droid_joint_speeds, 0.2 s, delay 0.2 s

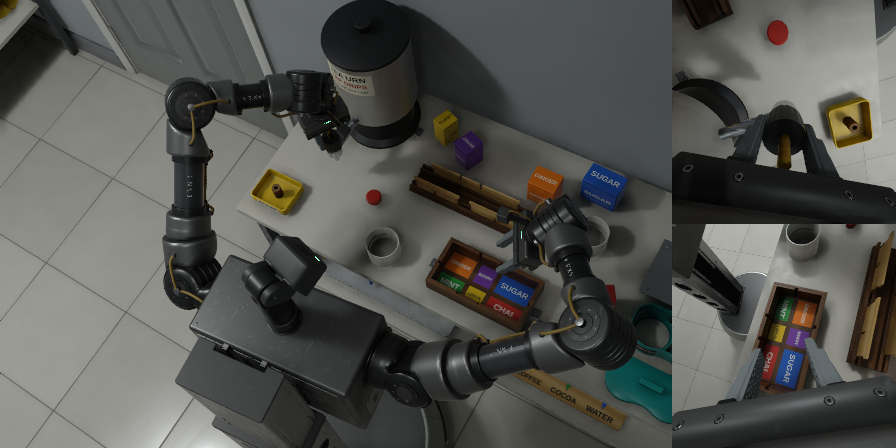R joints -25 128 29 117 -44 55 -132, 397 -311 919, -19 50 -85, 93 36 0, 50. L joints 136 15 -128 96 -61 41 38, 535 173 916, 0 0 -100, -78 62 0, 43. Torso joints 510. Base. Camera -294 -564 2540, 34 34 -88, 44 -88 -17

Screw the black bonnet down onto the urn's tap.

[-0.01, 0.01, 0.01, 0.00, 0.01, 0.00, 0.01, 0.54, 0.00, 0.00, -0.01, -0.01, 0.00, 0.00, -0.01, 0.47, 0.000, 0.000, 0.000, 0.00]
